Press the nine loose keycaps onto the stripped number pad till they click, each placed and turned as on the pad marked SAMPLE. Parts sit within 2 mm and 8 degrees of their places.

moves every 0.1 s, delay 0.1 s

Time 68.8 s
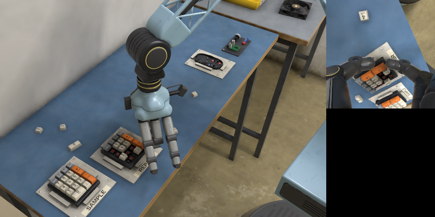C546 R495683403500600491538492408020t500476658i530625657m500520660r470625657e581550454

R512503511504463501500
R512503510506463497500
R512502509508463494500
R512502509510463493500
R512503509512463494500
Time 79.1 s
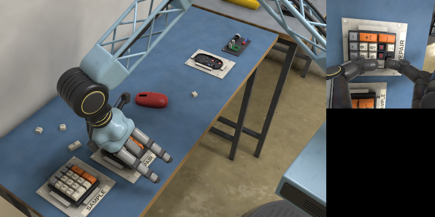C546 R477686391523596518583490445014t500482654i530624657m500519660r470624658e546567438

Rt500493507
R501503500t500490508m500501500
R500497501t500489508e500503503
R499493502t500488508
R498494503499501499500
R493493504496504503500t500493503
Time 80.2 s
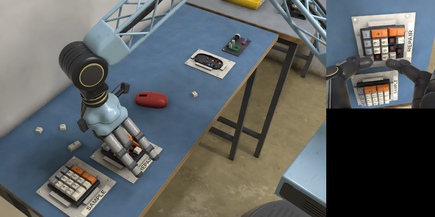C546 R468680395510600500573493432025t500472661i530624657m500520660r470625657e554566448

R451497520490526516500e509506516
R447498520493528512500e497506503
R445500520497528507500e483507489
R444501520500528502500e471512479
R446503519502527497500
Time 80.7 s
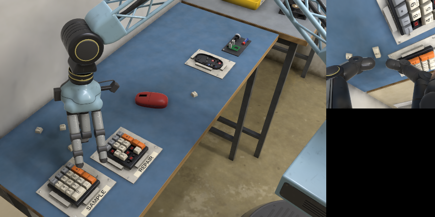C546 R440679406482598488532494405020t500477658i530624657m500520660r470625657e552570450

R450506518503525493500
R454510516503522491500
R459512514503519491500
R464513513503517492500
R471512510503513493500
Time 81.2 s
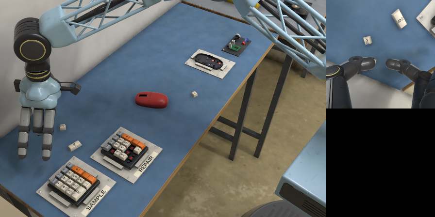C546 R419683414492600496496496400020t500477658i530624657m500520660r470625657e534583438

R480509507502509495500
R489505503501506497500
R496501502
hold
hold
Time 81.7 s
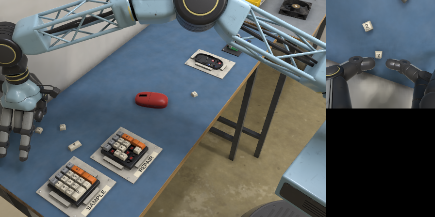C546 R410686417500600498480498402020t500477658i530624657m500520660r470625657e524596428

hold
hold
hold
R501505501
R501510501
R501513502
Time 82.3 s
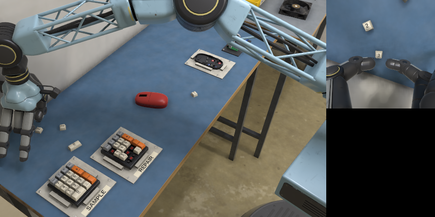C546 R410687417500600499481499402020t500477658i530624657m500520660r470625657e524596429

R501511501
R502510501
R502509501
R501508501
R500505501
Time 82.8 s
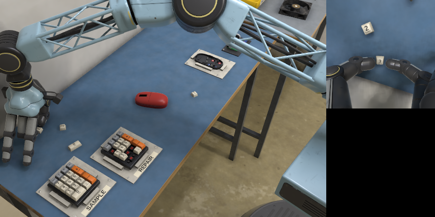C546 R411693417500600499481499402020t500477658i530624657m500520660r470625657e523598430

R500503500
R500501500500499500500
hold
hold
R500497500m500498500
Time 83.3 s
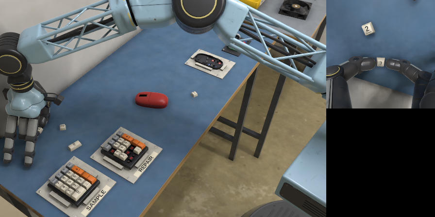C546 R411694418500600499481499402019t500477658i530624657m500520660r470625657e523598430

R500494500t500503500m500495500e499500501
Rt500504500m500495500e500500501
Rt500505500m500495500
Rt500504500m500495500
Rt500504500m500495500
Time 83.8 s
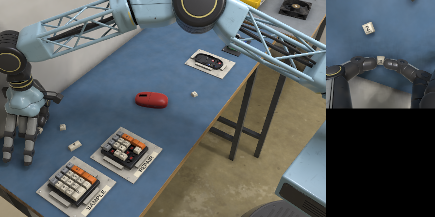C546 R411692418500600499481499402011t500481658i530624657m500515660r470625657e524598430

R500499500t500504500m500495500
Rt500500499m500498498
Rt500502497i500496503m500495496r500497503
Rt500502497i500493506r500493506
Rt500504498i500493506m500494498r500492506
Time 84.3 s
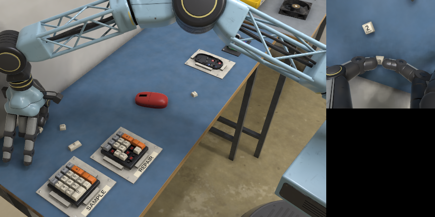C546 R411692417500600499481499402008t500481658i530622659m500513660r470623658e524598430

Ri500492506m500494498r500492506
Ri500492506r500492506
R501498500501501500500i500492506r500492505
R501496500i500492505r500492505
R504491499500505500500i500493504r500492505
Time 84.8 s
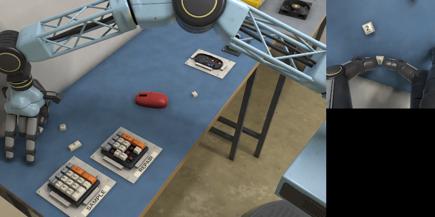C546 R411692417500600500481500402008t500482658i530610669m500513661r470609669e524597430

R509485498500512500500i500496502r500492505
R516479496500521500500i500495503r500493504
R522475493500530500500i500495503e517466504
R526476492499537500500
R528480492499540499500
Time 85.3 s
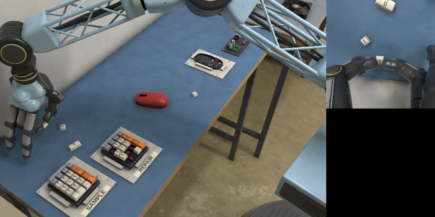C546 R419682415499600500443499418008t500482658i530602673m500513661r470601673e531583431

R529485492499540499500
R529492491500540499500
R530496492500541499500
R529499492500541499500e517472492
R529500492499541499500
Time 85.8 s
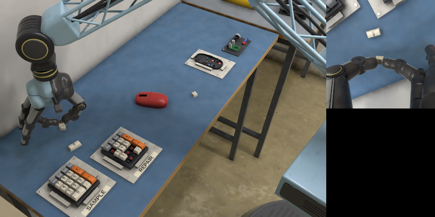C546 R432678411499600500405499468008t500482658i530601674m500513661r470600674e539568428

R529500492499541500500
R529499492500541500500
R529499491500540499500
R529500492499541499500
R529500492499541499500
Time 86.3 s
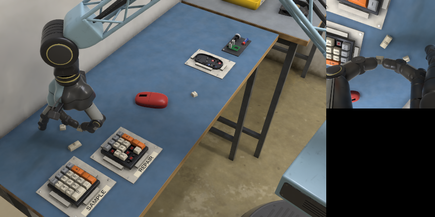C546 R447678407499600500408499538008t500482658i530601674m500513661r470600674e547554421

R530499492500541499500
R529499492500540499500e516480481
R529500492500541500500e517481481
R529500492500541500500e516482480
R529500492500541499500
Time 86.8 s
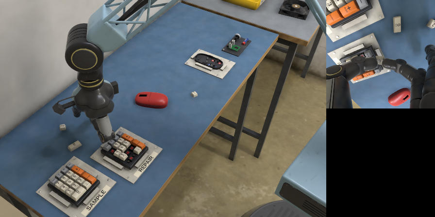C546 R461678403499600500456499590008t500482658i530601674m500513661r470600674e556543411

R529500491500540499500
R529501492500540499500
R529501492500540500500
R527503493500538500500
R524505494500533499500e510492488
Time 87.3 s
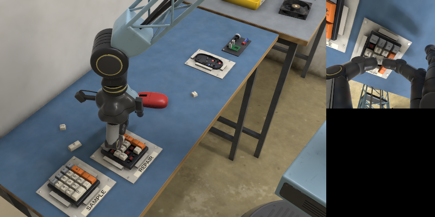C546 R477679399499600500532500595008t500482658i530601674m500513661r470600674e565534398

R517505495500524499500e506496495
R509505497500513499500e502498499
R503502499500505500500e500500499
R501501500e499500500
hold
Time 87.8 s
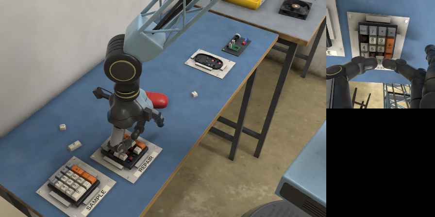C546 R482681397500600500553500585008t500482658i530601674m500513661r470600674e567533396

hold
hold
R500504500
R500507500
R500509500
R500508500501501500500
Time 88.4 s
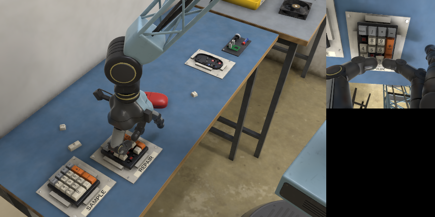C546 R482683397500600500553500585008t500482658i530601674m500513661r470600674e566533396

R500507500
R500505500500500500500
R500503501
hold
hold
